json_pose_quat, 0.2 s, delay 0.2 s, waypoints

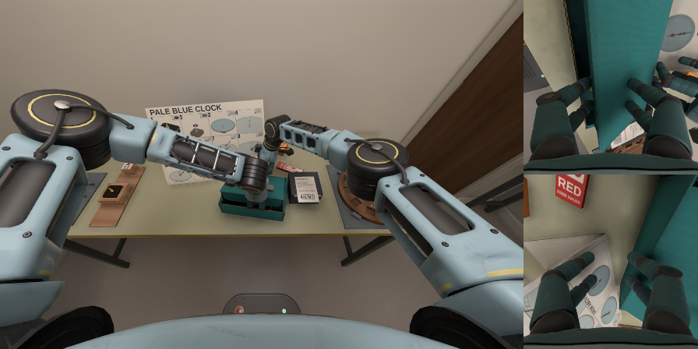R 610 -5 899, 11 22 -97, -99 0 -11, 43, tips 19 -29 131, 19 30 131, -19 30 131, -19 -29 131. L 455 9 934, 36 -5 -93, 92 -14 36, 45, tips 18 29 130, 19 -32 131, -19 -32 131, -19 29 130. Base. Head 0 52. Camera 128 -1 1462, 61 0 -79, 0 -100 0
{"right": {"position": [0.610, -0.005, 0.899], "rotation": [0.116, -0.706, 0.698, 0.038], "gripper": 0.043, "thumb": [0.019, -0.029, 0.131], "index": [0.019, 0.030, 0.131], "middle": [-0.019, 0.030, 0.131], "ring": [-0.019, -0.029, 0.131]}, "left": {"position": [0.455, 0.009, 0.934], "rotation": [0.138, 0.745, 0.642, 0.121], "gripper": 0.045, "thumb": [0.018, 0.029, 0.130], "index": [0.019, -0.032, 0.131], "middle": [-0.019, -0.032, 0.131], "ring": [-0.019, 0.029, 0.130]}, "base": [0.000, 0.000, 0.000], "head": [0.000, 0.908]}

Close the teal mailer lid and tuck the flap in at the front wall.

{"right": {"position": [0.610, -0.005, 0.896], "rotation": [0.116, -0.707, 0.697, 0.032], "gripper": 0.042, "thumb": [0.019, -0.030, 0.131], "index": [0.019, 0.029, 0.131], "middle": [-0.019, 0.040, 0.132], "ring": [-0.019, -0.030, 0.131]}, "left": {"position": [0.454, 0.010, 0.928], "rotation": [0.149, 0.744, 0.638, 0.128], "gripper": 0.046, "thumb": [0.018, 0.030, 0.131], "index": [0.019, -0.031, 0.131], "middle": [-0.019, -0.033, 0.130], "ring": [-0.019, 0.030, 0.131]}, "base": [0.000, -0.001, 0.000], "head": [0.000, 0.905]}
